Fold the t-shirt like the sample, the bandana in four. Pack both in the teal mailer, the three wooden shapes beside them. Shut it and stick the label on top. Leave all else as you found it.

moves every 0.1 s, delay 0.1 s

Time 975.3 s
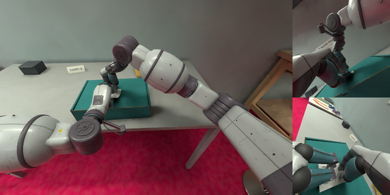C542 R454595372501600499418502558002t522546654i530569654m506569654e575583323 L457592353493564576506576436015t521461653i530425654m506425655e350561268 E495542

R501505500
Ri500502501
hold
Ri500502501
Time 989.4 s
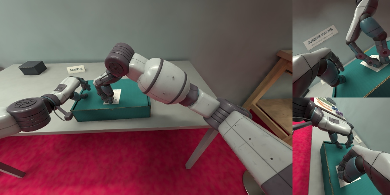C542 R451596352502600498418502557002t521546653i530567654m506569654e575588321 L421594364508576564491565424014t521459654i530425654m506425655e332546231 E495542

R498506513t500501500 Lt498514502
R498506514m500504502
R499507514i500508502
R499507514 Lt498515502
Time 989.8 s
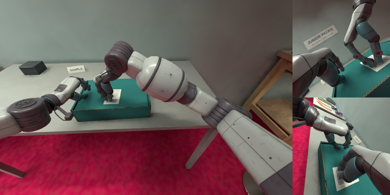C542 R451596356502600498418502557002t522546653i530569655m506570655e574587321 L421594364508576564491565424014t521459653i530425654m506425655e332546231 E495542

R499507514
R499506514
R499506514 Lt498515502
R500506514m499503501
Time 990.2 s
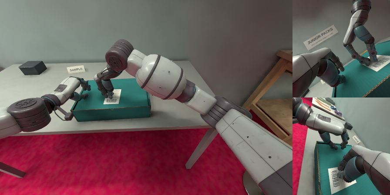C542 R450595361501600498418502557003t522547653i530570655m506570655e573586322 L421594364508576564491565424014t521459653i530425654m506425655e332546231 E495542

R500507514i500506501
R500506514m499502501 L499508501t499515502
R500506514
R500506514m500502501
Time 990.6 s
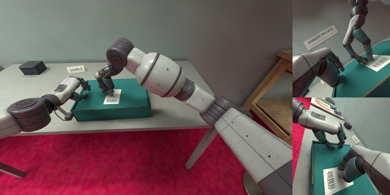C542 R450595366501600498418502557004t522547653i530571655m505570655e572585323 L421594364508576564491565424013t521458653i530425654m506425655e332546231 E495542

R501506514i500504501
R501506514
R501506512
R501506509
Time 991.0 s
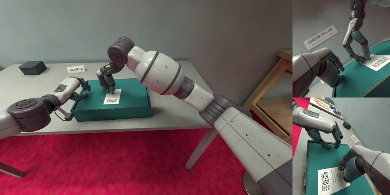C542 R450595370501600498418502557003t522547653i530571654m506570654e571584323 L421594363508576564491565424013t521458652i530425654m506425655e332546231 E495542

Ri499503502
hold
hold
Rm500501501
